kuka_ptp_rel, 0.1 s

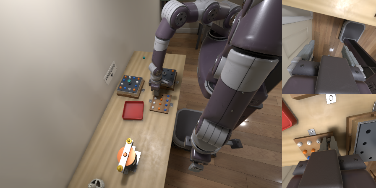R joints -41 67 -1 99 0 14 42, 368 80 34, 1 0 -100, -1 -100 0, 14. L joints 75 9 21 123 0 26 -74, 138 471 244, 0 1 -100, 0 -100 -1, 94. Torso joints 796. Base. Camera 226 624 800, 26 -54 -80, -95 -27 -12

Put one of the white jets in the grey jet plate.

R: PTP_REL {A1 0.84, A2 -3.33, A3 0.84, A4 3.96, A5 0.02, A6 -1.47, A7 -0.86}
R: GRIP(0.0)
